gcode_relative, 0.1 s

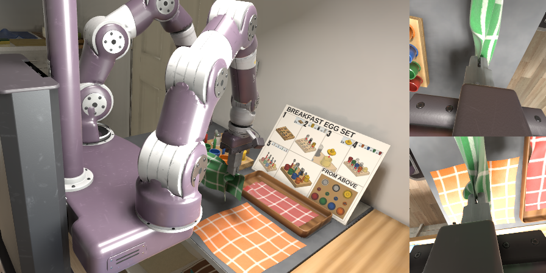R 410 -35 976, 1 0 -100, 100 1 1, 2. L 408 150 976, 1 1 -100, -100 -1 -1, 2. Base. Camera -264 -609 1474, 62 66 -42, 76 -64 11

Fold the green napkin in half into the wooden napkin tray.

T1 G91 G1 X2.6 Y-15.3 Z0.8 A-0.1 B-0.4 C0.0 S4.2
T2 G91 G1 X2.6 Y-15.8 Z0.8 A0.2 B-0.4 C0.0 S0.4
